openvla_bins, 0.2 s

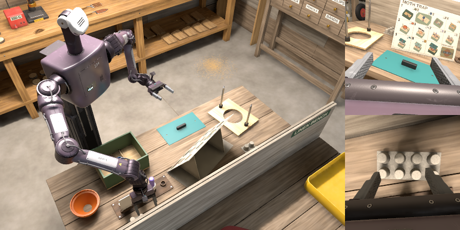R -126 464 1487, 18 85 50, -89 36 -29, 85. L -43 -135 2001, 74 53 -41, -65 44 -62, 110. Base. Camera 2231, -1 -68 -73

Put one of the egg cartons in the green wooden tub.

126 144 131 129 137 144 197 128 128 128 128 128 128 255 128 128 128
